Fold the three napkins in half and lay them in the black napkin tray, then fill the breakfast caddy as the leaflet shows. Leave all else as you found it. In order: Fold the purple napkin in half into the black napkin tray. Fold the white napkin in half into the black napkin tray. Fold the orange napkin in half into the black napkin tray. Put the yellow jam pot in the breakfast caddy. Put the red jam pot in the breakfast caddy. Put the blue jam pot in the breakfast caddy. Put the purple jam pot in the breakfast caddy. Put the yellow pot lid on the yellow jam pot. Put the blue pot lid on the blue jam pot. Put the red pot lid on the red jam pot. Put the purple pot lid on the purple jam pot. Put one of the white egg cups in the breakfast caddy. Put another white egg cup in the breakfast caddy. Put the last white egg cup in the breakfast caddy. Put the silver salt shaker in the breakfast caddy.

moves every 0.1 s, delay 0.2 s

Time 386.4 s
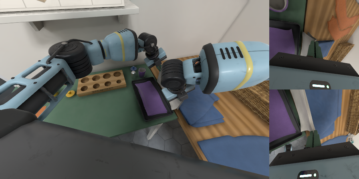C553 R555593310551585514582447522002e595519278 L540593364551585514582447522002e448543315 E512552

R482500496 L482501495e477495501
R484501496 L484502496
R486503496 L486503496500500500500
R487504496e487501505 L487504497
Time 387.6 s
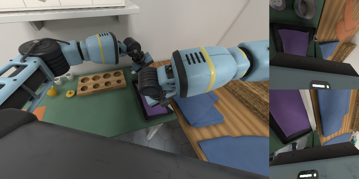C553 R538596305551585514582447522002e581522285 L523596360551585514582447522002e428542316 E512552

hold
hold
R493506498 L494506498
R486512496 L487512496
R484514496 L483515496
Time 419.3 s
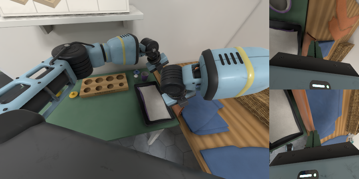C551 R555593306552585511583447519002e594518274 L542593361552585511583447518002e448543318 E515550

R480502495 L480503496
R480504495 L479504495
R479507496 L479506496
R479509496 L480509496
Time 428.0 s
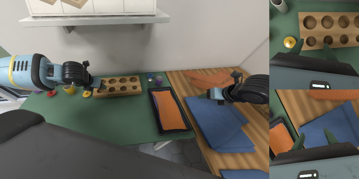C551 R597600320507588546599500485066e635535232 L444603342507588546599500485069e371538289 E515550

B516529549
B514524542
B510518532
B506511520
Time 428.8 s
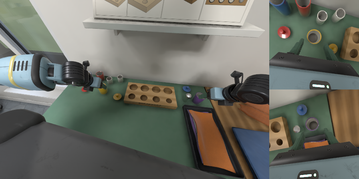C551 R597599320507588546599500485066e636535232 L445603342507588546599500485069e371538288 E515550

hold
hold
hold
hold
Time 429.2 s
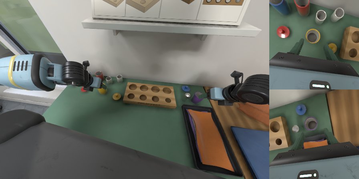C551 R597600320507588546599500485066e635535232 L444603342507588546599500485069e371538289 E515550

E494492
E481477
E470466
E473469
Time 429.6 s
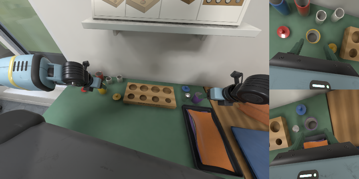C550 R597600321507588546599500485066e635535232 L444603342507588546599500485069e371538288 E515550

hold
hold
hold
hold
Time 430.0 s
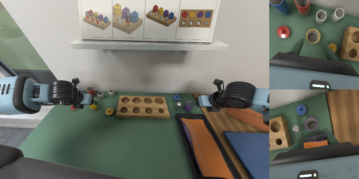C543 R587602329502588547600500496066e634538245 L432606334502588547600500496069e365541273 E508543

hold
hold
L498503505
L496507510
L496509510
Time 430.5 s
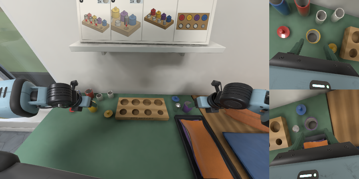C543 R586602329502588547600500496066e634538246 L432606334502588547600500497069e365541272 E508542

L497509509500499500500
L499509508
L500509507
L500510507
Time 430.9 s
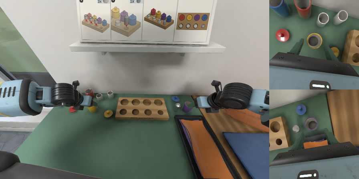C543 R586602329502588547600500496066e634538246 L430610338501588547600500497069e366542273 E508542

L500511506
L500511505
L501510504
L500506502
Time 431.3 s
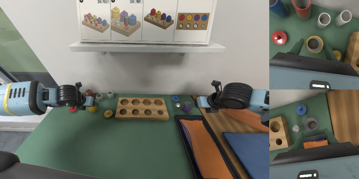C543 R586602329502588547600500496066e634538246 L430615341501588547600500498069e368543275 E508542

L500502500
hold
hold
L500500500500500500493
hold
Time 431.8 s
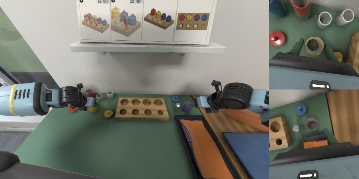C543 R586602329502588547600500496066e634538246 L430617342501588547600500497069e368544276 E508542

L500500500500500500493
hold
L500500500500500500493
hold
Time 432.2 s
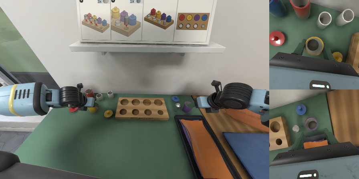C543 R586602329502588547600500496066e634538246 L430617342501588547600500497055e368544276 E508542

hold
hold
L500494500500500500493
L500488499500500500504
L501486499
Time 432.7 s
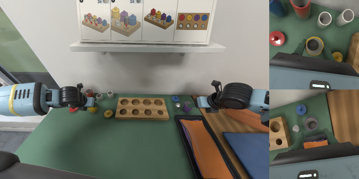C543 R586602329502588547600500496066e634538246 L430617342501588547600500497053e368544276 E508542

L503486500
L504487500
L505489500
L510490500
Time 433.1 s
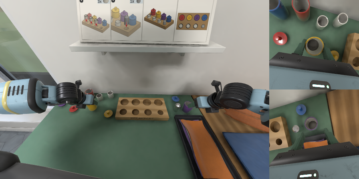C543 R586602329502588547600500496066e634538246 L431610341501588547600500498053e368543276 E508542

L517490501e510493512
L526490502e515491518
L533491503e522492524
L537494503
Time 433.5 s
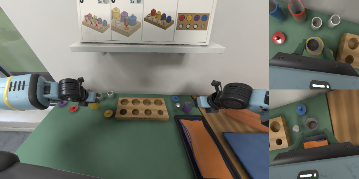C543 R586602330502588547600500496066e634538246 L437606342501588547600500497053e370541279 E508542

L538495503
L538497503
L538499504
L540500506
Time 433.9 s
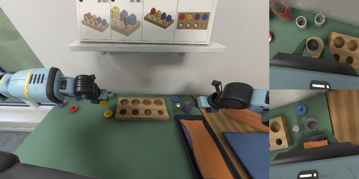C543 R586602329502588547600500496066e634538246 L453603343501588547600500498053e381538289 E508542

L540500506e536497521
L541500506
L541499507
L539500507
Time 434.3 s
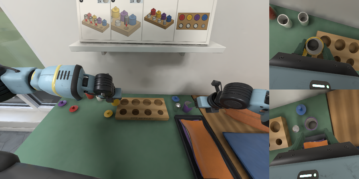C543 R586602329502588547600500496066e634538246 L471604346501588547600500498053e396537299 E508542

L536499506
L532500505
L527500504
L522500503
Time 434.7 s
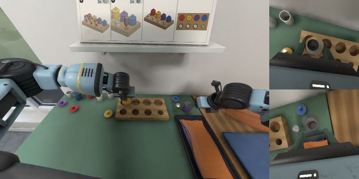C543 R586603329502588547600500496066e634538246 L487604348501589546600500498053e412538306 E508542

L518501502
L515503501
L513504501
L511504501
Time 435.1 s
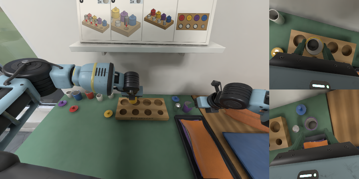C543 R586602329502588547600500496066e634538246 L497604350501588547600500498053e422539308 E508542

L508504501
L504502500
hold
L500500500
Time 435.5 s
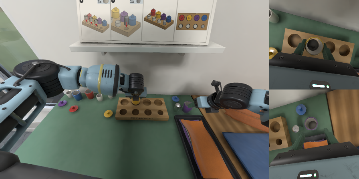C543 R586603329502588547600500496066e634538246 L501606350501588547600500497053e427541309 E508542

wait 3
L499500501
hold
L499501501
L500502500
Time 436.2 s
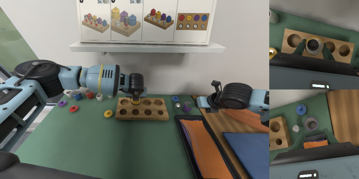C543 R586602329502588547600500496066e634538246 L501606350501588547600500497053e427541309 E508542

L500502500
L500503500
L500504500
L500505500
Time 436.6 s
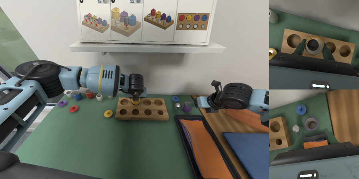C543 R586603329502588547600500496066e634538246 L501607351501588547600500497053e427541309 E508542

L500506500
L500507499
L500507499
L501507500
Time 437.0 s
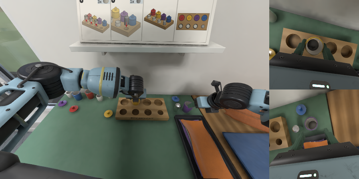C543 R586603329502588547600500496066e634538246 L501610351501588547600500498053e427543309 E508542

L500508500
L500505500
hold
L500501500
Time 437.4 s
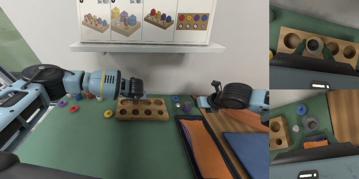C543 R586602329502588547600500496066e634538246 L501613351501588547600500498054e428544309 E508542

hold
L500501500500500500510
hold
L500500500
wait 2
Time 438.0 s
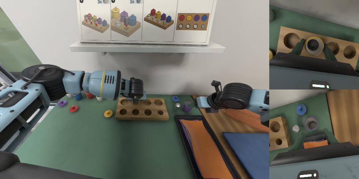C543 R586603329502588547600500496066e634538246 L501613351501588547600500498063e428545309 E508542

hold
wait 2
L500491495
L500482490
L500480489e495484499
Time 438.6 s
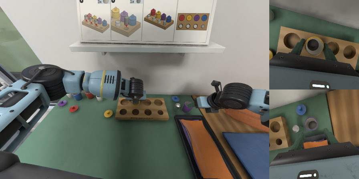C543 R586602329502588547600500496066e634538246 L501613351501588547600500498064e428545309 E508542

L499483491
L499488494
L499492497
L494496499
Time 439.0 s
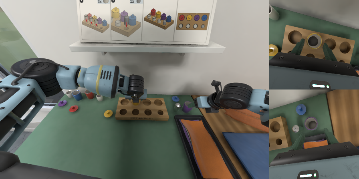C543 R586602329502588547600500496066e634538246 L501605346501588547600500497064e426539309 E508542

L488499501
L477500504
L467501506
L459501507
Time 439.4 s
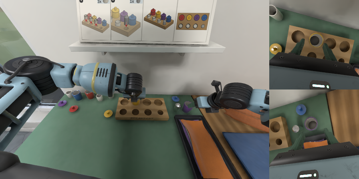C543 R586602329502588547600500496066e634538246 L498603345501588547600500498064e423538308 E508542

L453501507
L448501509
L446502509
L445502510e458499478
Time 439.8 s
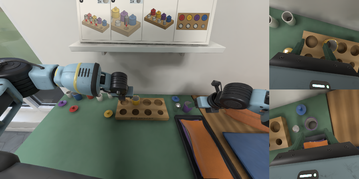C543 R586602329502588547600500496066e634538246 L481603348501588547600500497064e407538304 E508542

L447502510500500500503
L451501510
L454503510
L459502510
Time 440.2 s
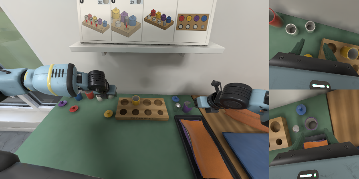C543 R586603330502588547600500496066e634538246 L457604353502588547600500497067e388538295 E508542

L463503510
L464504511
L465504513
L466505513e490501490
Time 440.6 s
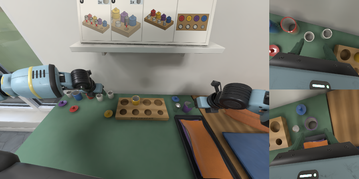C543 R586603330502588547600500496066e634538246 L438605357502588547600500497067e378540287 E508542

L467505513e492499491
L469505514
L472504514
L482506507
